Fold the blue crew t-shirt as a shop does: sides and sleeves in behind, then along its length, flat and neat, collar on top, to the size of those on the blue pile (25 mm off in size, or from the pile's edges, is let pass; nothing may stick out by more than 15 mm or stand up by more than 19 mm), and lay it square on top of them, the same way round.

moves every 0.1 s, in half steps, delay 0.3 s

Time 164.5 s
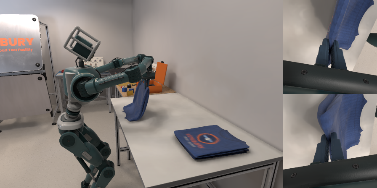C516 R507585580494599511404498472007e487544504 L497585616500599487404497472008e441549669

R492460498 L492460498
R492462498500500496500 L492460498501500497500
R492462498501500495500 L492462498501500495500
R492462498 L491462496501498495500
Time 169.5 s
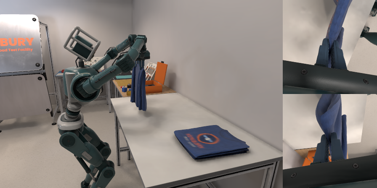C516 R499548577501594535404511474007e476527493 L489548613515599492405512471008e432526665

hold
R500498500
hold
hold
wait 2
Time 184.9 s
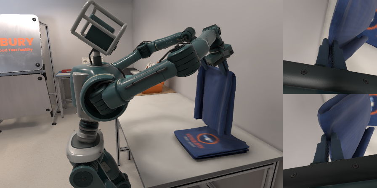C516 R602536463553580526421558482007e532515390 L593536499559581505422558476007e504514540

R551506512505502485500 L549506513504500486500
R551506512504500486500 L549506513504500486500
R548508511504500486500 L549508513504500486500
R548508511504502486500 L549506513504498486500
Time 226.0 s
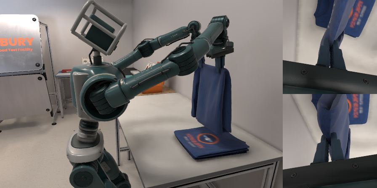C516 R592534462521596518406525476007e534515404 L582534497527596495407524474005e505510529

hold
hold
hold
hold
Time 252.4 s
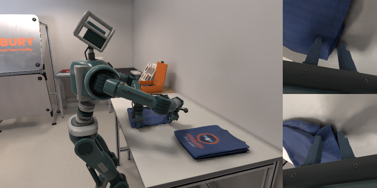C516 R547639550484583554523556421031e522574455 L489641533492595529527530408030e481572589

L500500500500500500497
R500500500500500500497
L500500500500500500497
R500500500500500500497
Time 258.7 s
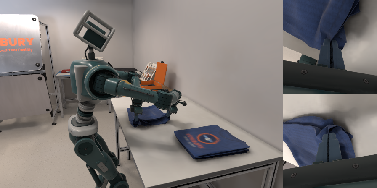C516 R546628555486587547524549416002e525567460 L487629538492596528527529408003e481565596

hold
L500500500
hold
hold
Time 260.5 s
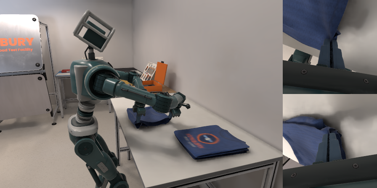C516 R549630544484583554523556421002e522570449 L491630527486596522527525407003e482567587

R507520480 L507520480497500502500
R508522482 L508524482498500504500
R508524482 L506526483498500504500
R506526483 L506528483497498502500
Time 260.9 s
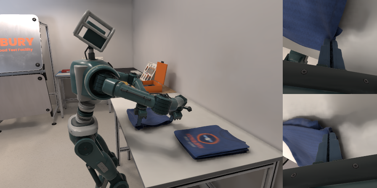C516 R551634539484583554523556421002e521571447 L493634523483597519526523406003e482569583

R506526483 L506526483497498502500
R505516488 L503516489
R502506496
hold
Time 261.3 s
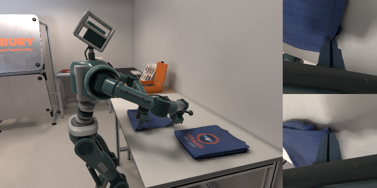C516 R552639536484583554523556421002e520573446 L494639519481597518526522406003e482572580

L500500500
hold
R500500500500500500540 L500500500500500500540
R499498498500500500540 L502500499500500500540
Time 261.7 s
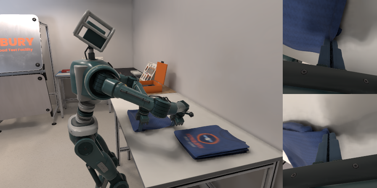C516 R553640535485583554523556421002e520574446 L494640518481597517527522406003e482573579

R501494497500500500539 L502498496500500500537
R501492495 L501494495
R501492495 L500494496
R501490497 L500492496
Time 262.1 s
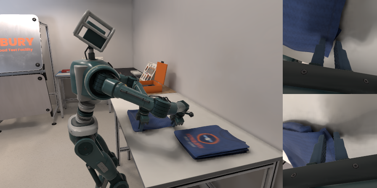C516 R553640535484583554523556421021e520574445 L495640518481597517527522406023e482573579

R501488497 L501490495
R500488493497500499500 L503488494499500498500
R499486491495500499500 L504484495
R499484491490498499500 L504480495498500497500
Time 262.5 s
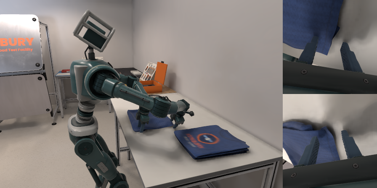C516 R553638534485583554523556421047e520573444 L495639517481597517526522406047e482572578

R499482491486498496500 L504478495497502495500
R496482493484500496500 L505478497497500495500
R496482493484500496500 L505478497497500495500
R495482499484500496500 L504480500497500495500
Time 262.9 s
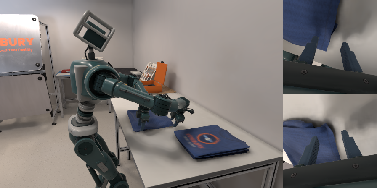C516 R553635532485586549524551418047e520571444 L495635516483597516527520406047e482571578

R495484499484500496500 L503484501497500495500
R493486500483500494500 L504484502497500495500
R490486499483500494500e511476519 L504484502498500497500
R488486503481500495500e511474523 L504486502498500497500
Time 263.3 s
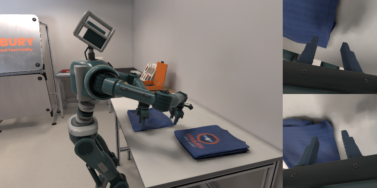C516 R552631531489592538526540412047e522566445 L496631516487598514527517405047e483568579

R488486503481500495500 L502488503497500495500
R486488504478500494500 L501488506497500495500
R486488504480500493500 L501488506497500495500
R490492503486498496500
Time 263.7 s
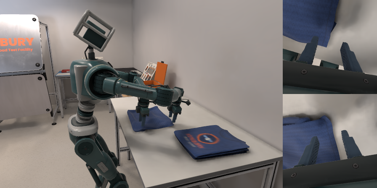C516 R550627531493597524527525407047e524560450 L497627516491599512528514405047e483565582

hold
R500500500500500500500
L500500500
hold
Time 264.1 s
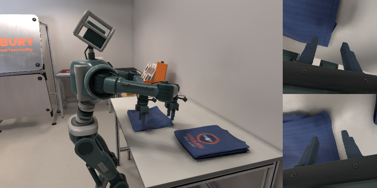C516 R547625532496599514528514405047e526558454 L497625517493599510528512405047e483565584

R501502502500500500496 L498502501500500500496
R505512509 L493514504
R510524517 L486528508503500501500
R513530518 L484534512
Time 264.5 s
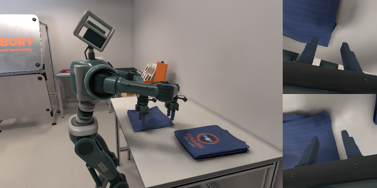C516 R548625532496599514528515405047e526557454 L497626517493599510528512405046e483565584

R512528516498500501500 L484532509502500499500
R510524513 L488530507502500499500
R506524510 L491526505
R504524507 L493524504
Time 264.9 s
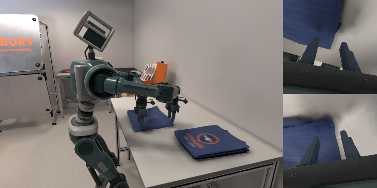C516 R550630535496599514528514405043e526560457 L494631519493599512528513405043e483567585

R502522503 L497520502
R503522501 L498518501502500499500
R503522501 L498518501
R501520502 L497518499
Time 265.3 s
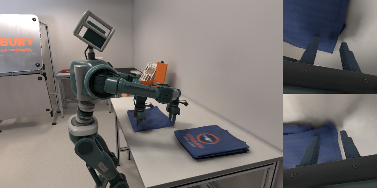C516 R551636537496599513528514405043e526563461 L493637520493599512528514405043e482570586

R501518502 L498516501499500498500
R501516502 L500514500
R500516500 L500512500
R500510500
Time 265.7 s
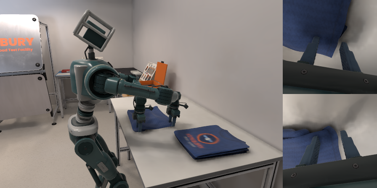C516 R551640537496599513528514405043e526565463 L492641520494599513528514405043e481572585

hold
hold
hold
R500502500499500498497 L499504503500500500497
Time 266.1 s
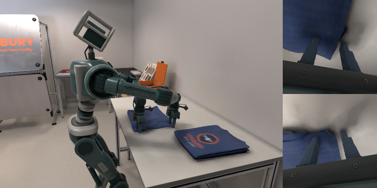C516 R551642538496599513528514405043e526566463 L492642520494599512528514405043e481573585

R501502502
R499500503500500500497 L499504505500500500497
R499500503
R499502503497500499497 L499502505501500502497
L499502505
R499502503498500501497 L499502505500500500497
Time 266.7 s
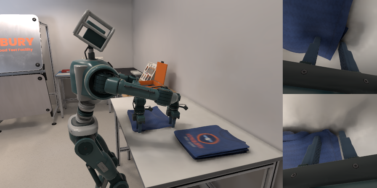C516 R551642538496599513528514405037e526566464 L492642520495599512528513405038e481573586

R499502503500500500500 L499502505
R499502503499500498497 L500502504500500500497
R499502503 L500502504
R499502503498500501497 L500502504498500501497
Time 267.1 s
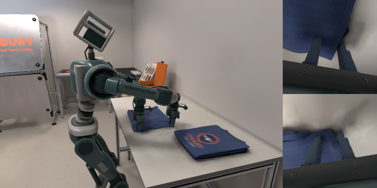C516 R551643538496599512528513405031e526566465 L492642521495599512528513405033e481573586

L500502504
R501502502497500499497 L499502503500500500497
R499502503 L499502503
R499504503500500500497 L499502503499500498497
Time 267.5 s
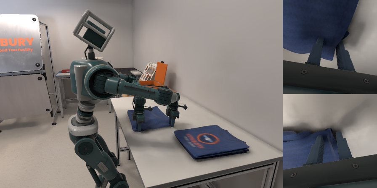C516 R551642539497599512528512405025e526566465 L492643521495599511528512405028e481573588

R499504503500500500500 L499502503
R501504502497500499497 L499502503498500501497
R501504502 L499502503498500501500
R501504502500500500497 L499502503497500499497
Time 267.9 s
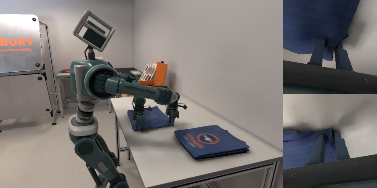C516 R551642540497599511528512405020e526566466 L492643522495599511528512405022e481573588

R499504503500500500500
R498504501497500499497 L501504502498500501497
R499504503 L499504503
R499506503498500501497 L499504503500500500497
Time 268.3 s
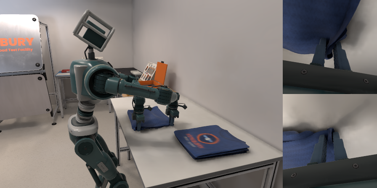C516 R551642540497599511528511405015e526566467 L491643523495599510528511405017e480573590

L500504504
R500506500500500500497 L501504502500500500497
hold
hold
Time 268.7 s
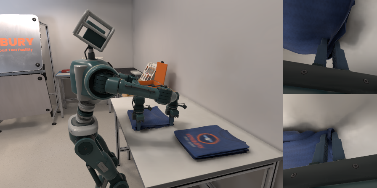C516 R551642541497599510528510405010e526566468 L491643523495599510528510405012e480573590

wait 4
L500504500498500501495
L500504500498500501495
R500504500
hold
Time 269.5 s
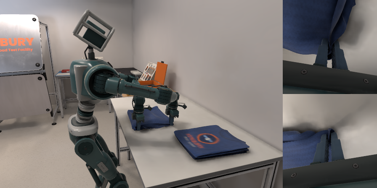C516 R551642541497599510528510405007e526566468 L491642523495599510528511405010e480573590

hold
hold
L501502502500500500490
R498504501
R498500501 L501500502
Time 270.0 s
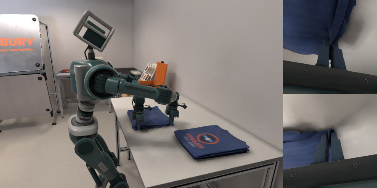C516 R551642541497599510528510405007e526566468 L491642523495599509528510405006e480573591

R499496503 L499494503
R499488505 L499488505
R497482506 L499480505502500499500
R496474509503500501500 L498474508503500501500
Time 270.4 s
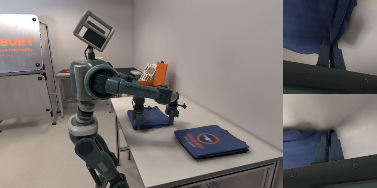C516 R551642541497599510528510405007e526566468 L491642524495599509528510405005e480573591

R497468511 L498468508
R497464511503500501500 L497464511503500501500
R496462514504500500500 L495462512504500502500
R496458514505500501495 L496458514504500502500
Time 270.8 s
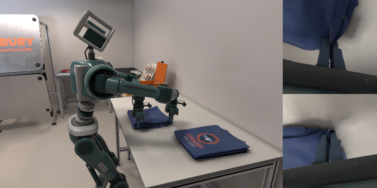C516 R550636543497599511528511405005e526564468 L491636526495599510528512405005e481569593

R496458514 L496460514503500501500
R498476508 L496476509503500501500
L499492503
hold
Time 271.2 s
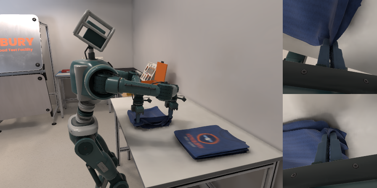C516 R549629545496599514528514405004e527561468 L490629528494599513528514405005e481566594

R500500500
hold
hold
hold
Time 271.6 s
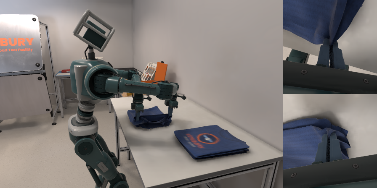C516 R549627546496599514528514405003e527560468 L490627529494599514528515405005e481564595

R496480516 L496480516499500498500
R492460535497500499500 L490460534496500498500
R488454544495500499500 L487456542495500496500
R487462542495500499500 L487460542496500498500
R488466539496500498500 L488464539497500499500
R490470538497500499500 L488470539497500499500
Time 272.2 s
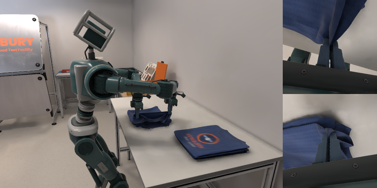C516 R548621551496599513528513405003e527557474 L488621533496599512528513405005e480560602

R489476541496500500500 L489476541496500498500
R489480541495500499500 L489480541
R489480541496500498500 L488482539496500500500
R488482539496500498500 L488482539496500500500
